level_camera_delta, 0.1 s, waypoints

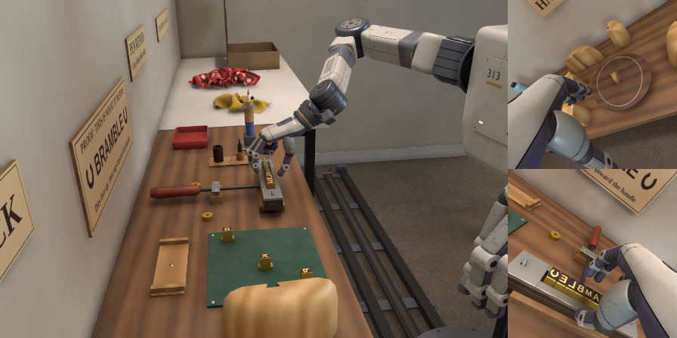R 22 466 1013, -24 96 -11, -96 -25 -8, 46, tips 15 17 124, 24 77 125, 6 78 125, -10 40 66, -21 39 60. L 242 268 338, 0 100 0, 96 0 29, 96, tips 15 12 123, 21 -106 124, 4 -106 125, -13 -107 122, -28 -104 102. Base. Camera 539, -1 42 91, 100 3 0

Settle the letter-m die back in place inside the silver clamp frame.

R500500500500500498493t500504500i500496500m500496500r500500500l500500500 B500500500
